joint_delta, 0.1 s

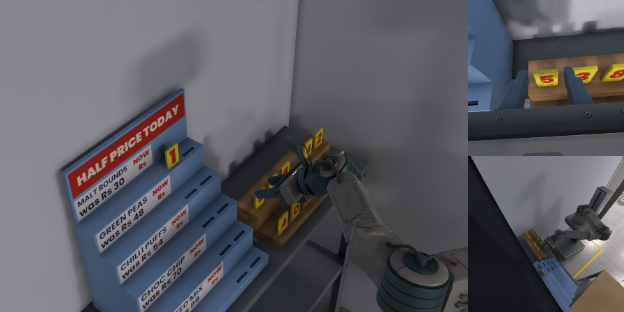R joints -73 77 -82 117 -46 -51 -75, 659 163 135, 79 10 -61, 13 -99 0, 46. Torso joints 533. Camera 1 970 1121, 52 -55 -65, -72 -69 0

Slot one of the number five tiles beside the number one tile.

R502502502497501501501500
